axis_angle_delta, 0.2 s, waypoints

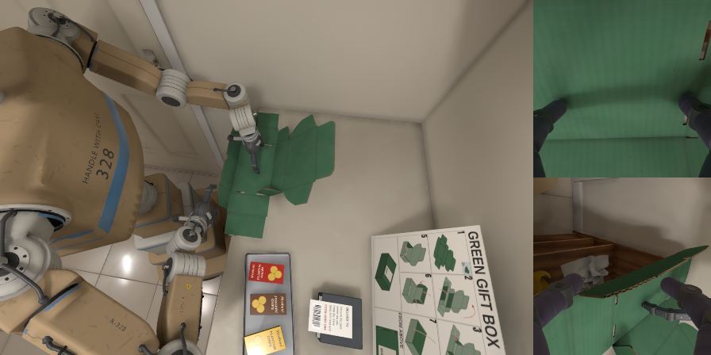R 270 -94 903, 28 67 -68, 23 64 73, 73, tips 0 -45 146, 0 44 147. L 462 49 858, 14 -6 -99, 38 93 -1, 106, tips 0 61 146, 0 -61 147. Base. Camera 403 -403 1670, 7 41 -91, 97 -25 -4

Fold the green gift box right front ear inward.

right position: 0.2 0.0 -0.1; rotation: 0.36 0.64 -0.67 1.9; gripper: 7.2; thumb: 0.0 0.0 0.0; index: 0.0 0.0 0.0
left position: -0.6 0.2 -1.3; rotation: 0.92 0.16 -0.34 1.8; gripper: 9.1; thumb: 0.0 -0.7 0.1; index: 0.0 0.9 0.3
base: 0.0 0.0 0.0
